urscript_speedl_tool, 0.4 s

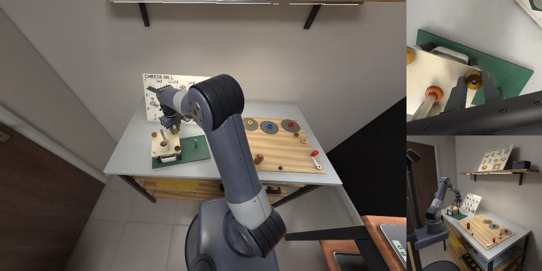R -149 558 475, 0 100 0, 66 0 75, 27. Base. Camera 679, 0 78 62, 100 0 0

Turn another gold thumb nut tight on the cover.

speedl(in_tool([0.001, -0.001, 0.000, 0.00, 0.00, -1.53]), a=5)
rq_move(158)
set_base([0.000, 0.000, 0.000])
